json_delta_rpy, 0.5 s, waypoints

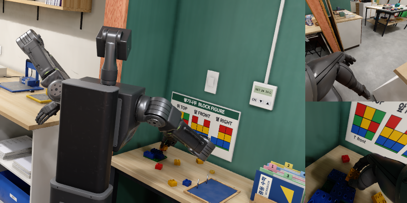R 591 -138 67, 15 35 -92, 92 -40 0, 26, tips 12 19 104, 19 58 105, 4 58 105, -9 34 48, -18 35 43. L 290 415 196, 42 40 -82, 85 -48 21, 81, tips 13 10 103, 18 -89 104, 3 -89 105, -11 -90 102, -24 -88 86. Base. Camera -1241 -542 790, 93 26 -25, 29 -95 12

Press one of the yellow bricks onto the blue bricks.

{"right": {"position": {"x": 5.8, "y": 22.3, "z": -4.3}, "rotation": {"roll": 0.0, "pitch": 0.1, "yaw": 3.5}, "grip": 0.14, "thumb": {"thumb_x": 2.0, "thumb_y": 28.8, "thumb_z": -10.9}, "index": {"index_x": -1.1, "index_y": -15.2, "index_z": -4.8}, "middle": {"middle_x": -0.1, "middle_y": -14.8, "middle_z": -6.3}, "ring": {"ring_x": 0.0, "ring_y": 0.8, "ring_z": -0.7}, "little": {"little_x": 0.1, "little_y": 0.7, "little_z": -0.8}}, "left": {"position": {"x": 0.0, "y": 0.1, "z": -0.1}, "rotation": {"roll": -0.1, "pitch": 0.0, "yaw": 0.0}}, "base": {"forward": -0.1, "left": 0.0, "turn_left": 0.0}}
